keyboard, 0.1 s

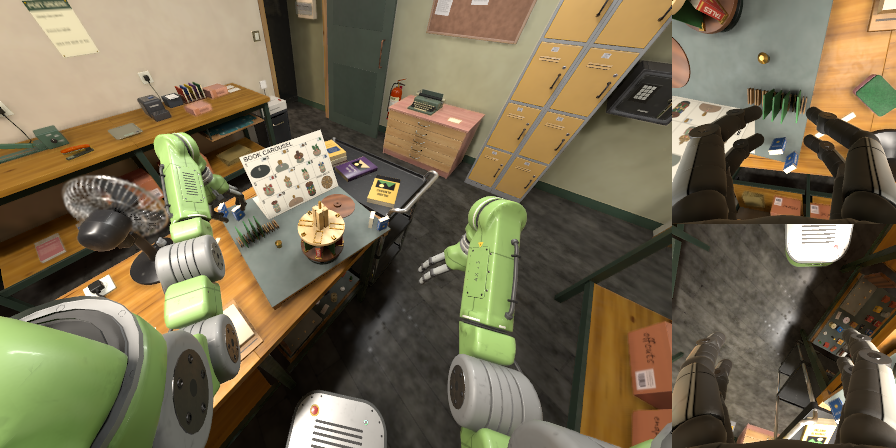R 320 577 306, 0 100 0, -98 0 17, 126, tips 18 -74 147, 18 74 147, -18 74 147, -18 -74 147. L -357 542 544, 15 98 14, -72 20 -66, 48, tips 19 32 146, 18 -32 146, -18 -32 146, -18 32 146. Base. Head 10 48. Camera 792, 0 75 67, 100 0 0

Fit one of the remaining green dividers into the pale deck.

L> a2 f6 w1 x1 thumb 0 -1 0 index 0 1 0 middle 0 1 0
